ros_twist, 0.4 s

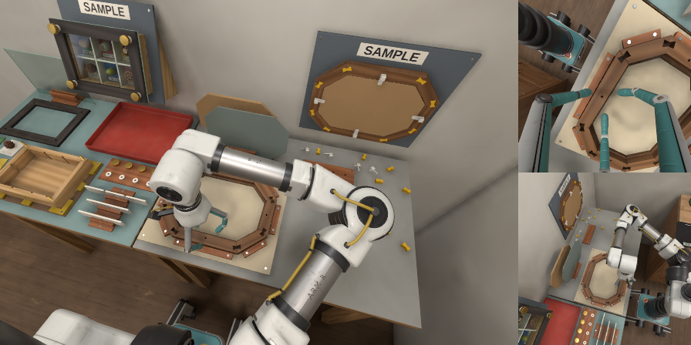R 384 -35 901, 0 0 -100, 100 0 0, 58, tips 0 -36 200, 30 18 200, -30 18 199. Base. Camera 186 -238 1583, 53 13 -84, 25 -97 1

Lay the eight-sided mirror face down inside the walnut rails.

twist: {linear: {x: 0.001, y: 0.000, z: 0.003}, angular: {x: 0.00, y: 0.00, z: 0.00}}
gripper: {position: 0.057}
thumb: {thumb_x: 0.000, thumb_y: 0.000, thumb_z: 0.000}
index: {index_x: 0.000, index_y: 0.000, index_z: 0.000}
middle: {middle_x: 0.000, middle_y: 0.000, middle_z: 0.000}
cmd_vel: {linear: {x: 0.000, y: 0.000}, angular: {z: 0.000}}
